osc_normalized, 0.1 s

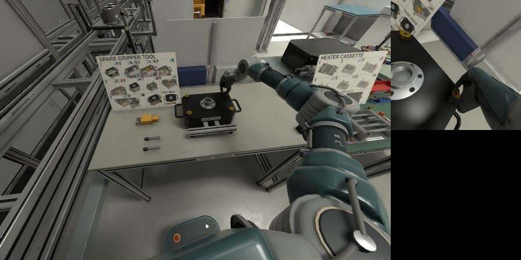R 688 -369 953, -1 2 -100, 99 16 -1, 9, tips 16 29 124, 16 61 125, 7 45 63, -10 43 56, -22 42 51. Base. Head -17 52. Camera 126 -26 1421, 59 -18 -79, -29 -96 0

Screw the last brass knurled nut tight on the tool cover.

[0.003, -0.002, 0.001, -0.001, 0.005, -0.012, 1.00, 0.000, 0.000, 0.000, 0.000, 0.000, 0.000, 0.000, 0.000, 0.000, 0.000, 0.000, 0.000, 0.000, 0.000, 0.000, 0.000, 0.000, 0.000, 0.000, 0.000]
